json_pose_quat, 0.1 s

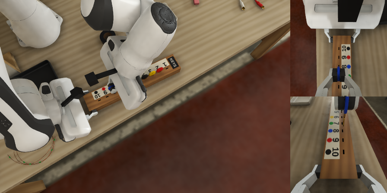R 425 -381 25, 19 80 -57, 97 -23 0, 60. L 457 -291 95, -13 -57 -81, -98 22 0, 4. Camera 691 -333 687, -24 16 -96, 63 77 -3
{"right": {"position": [0.425, -0.381, 0.025], "rotation": [0.287, -0.694, -0.551, -0.362], "gripper": 0.060}, "left": {"position": [0.457, -0.291, 0.095], "rotation": [0.239, 0.595, -0.744, 0.190], "gripper": 0.004}}

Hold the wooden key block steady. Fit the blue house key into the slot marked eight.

{"right": {"rotation": [0.287, -0.695, -0.551, -0.362], "gripper": 0.050}, "left": {"position": [0.457, -0.291, 0.090], "gripper": 0.000}}
